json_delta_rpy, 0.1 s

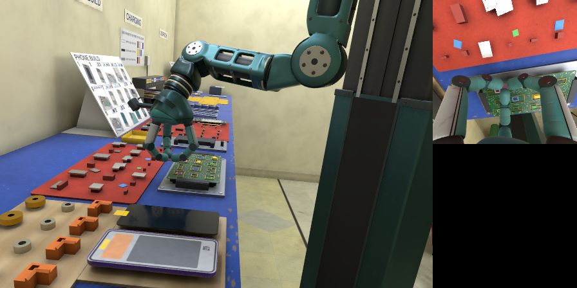R 319 -181 43, 1 0 -100, -90 -43 0, 10, tips 0 -13 136, 11 7 137, -12 7 136. Base. Camera 474 457 262, -38 -89 -25, -93 37 9

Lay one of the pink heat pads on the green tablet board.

{"arm": {"position": {"x": -5.0, "y": 7.6, "z": -1.6}, "rotation": {"roll": 0.1, "pitch": -0.1, "yaw": 1.9}, "grip": 0.05}}
